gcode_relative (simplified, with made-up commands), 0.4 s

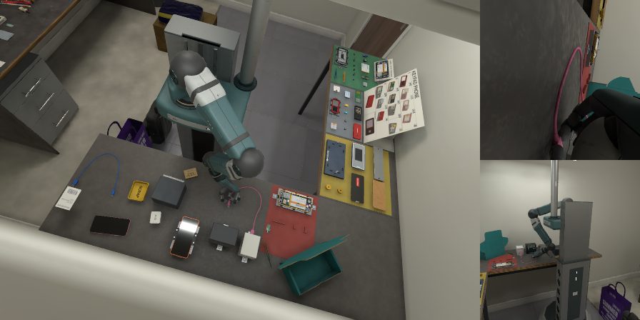R 285 239 5, 77 9 -63, -12 99 0, 1, tips 17 35 106, 19 58 108, 7 44 64. Base. Camera 591 208 1102, -45 2 -89, -22 97 14

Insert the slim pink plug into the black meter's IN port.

G91 G1 X14.2 Y4.2 Z25.2 A0.0 B0.0 C-1.5 S0.0
